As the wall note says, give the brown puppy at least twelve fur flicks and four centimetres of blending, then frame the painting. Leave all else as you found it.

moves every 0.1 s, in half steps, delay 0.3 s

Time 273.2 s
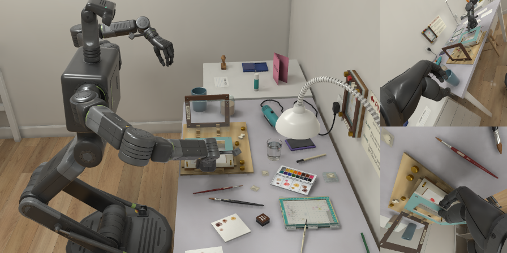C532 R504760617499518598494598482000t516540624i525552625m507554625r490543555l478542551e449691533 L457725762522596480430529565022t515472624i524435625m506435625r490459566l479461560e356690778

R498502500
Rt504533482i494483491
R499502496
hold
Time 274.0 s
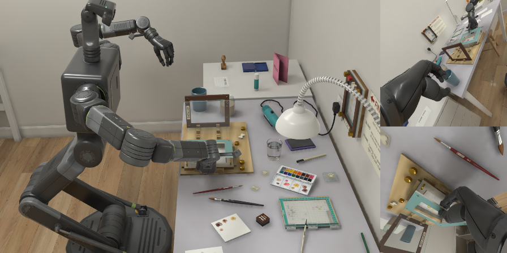C532 R504762617499519598493598481000t516541624i523553625m507554625r490543555l478542551e450692533 L457725762521596480430529565022t515472624i524435625m506435625r490459566l479461560e356690778

hold
R500504498
hold
hold
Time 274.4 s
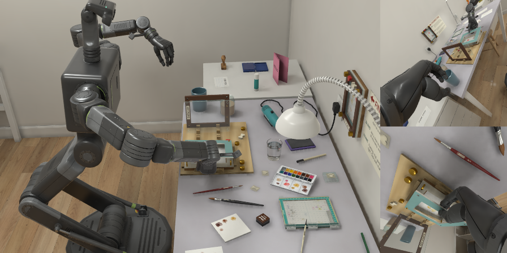C532 R504763617499519598494598481000t516541624i523553625m507554625r490543555l478542551e450692533 L457725762522596480430529565022t515472624i524435625m506435625r490459566l479461560e356690778

hold
Rt503532483m498483490
hold
hold
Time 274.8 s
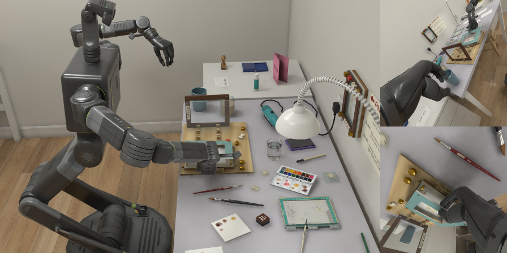C532 R504764617499519598494598481000t516541624i523553625m507554625r490543555l478542551e450693533 L457725762521596480430529565022t515472624i524435625m506435625r490459566l479461560e356690778

R501496498501498504500
R503494497501498506500
hold
R502500500500500500500
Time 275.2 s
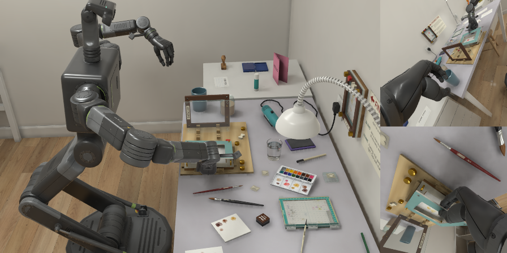C532 R504764617499519598494598481000t515541624i523553625m506554625r490543555l478542551e450693533 L457725762521596480430529565022t515472624i524435625m506435625r490459566l479461560e356690778

R498502500500500498500
R496500501500500498500
R498500499500500498500
R501500498501498498500
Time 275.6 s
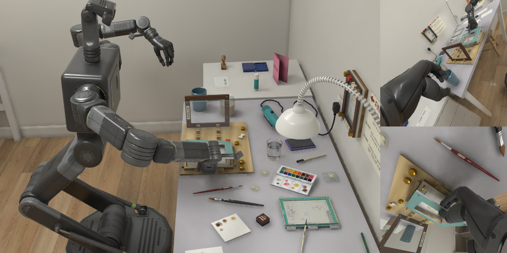C532 R505763617498519598491598481000t515541624i523553625m506553625r490543555l478542551e451693534 L457725762521596480430529565022t515472624i524435625m506435625r490459566l479461560e356690778

R503500497501498498500
R503500497
R500500498500500498500
R498500500500502498500
